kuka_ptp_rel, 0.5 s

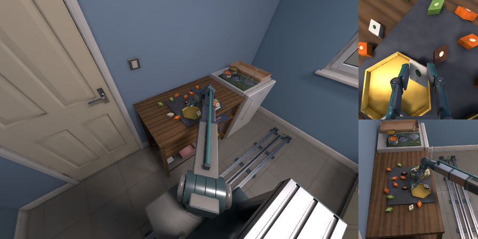R joints 46 86 127 131 39 -83 92, 659 -430 901, 50 38 -78, 61 -79 0, 35. Torso joints 641. Base. Camera 20 126 1629, 55 -37 -75, -56 -83 0

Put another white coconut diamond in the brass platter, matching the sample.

PTP_REL {A1 0.01, A2 -1.90, A3 0.5, A4 0.5, A5 0.17, A6 1.47, A7 -1.23}
GRIP(33.9)
